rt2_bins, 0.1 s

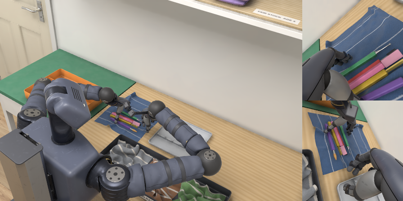R 484 -36 113, 0 0 -100, 66 75 0, 27, tips 15 26 125, 24 68 126, 6 68 126, -10 40 66, -22 39 60. L 553 172 19, 0 0 -100, -100 -7 0, 96, tips 15 13 123, 21 -105 124, 4 -106 125, -13 -107 122, -28 -104 102. Camera -437 -707 1183, 64 45 -62, 61 -79 5

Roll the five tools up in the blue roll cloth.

0 128 128 128 128 128 128 184 128 128 128 128 128 128 128 128 128 128 128 128 128 128 128 128 128 128 128 128 128 0 128 128 128 128 128 128 128 128 128 128 128 128 128 128 128
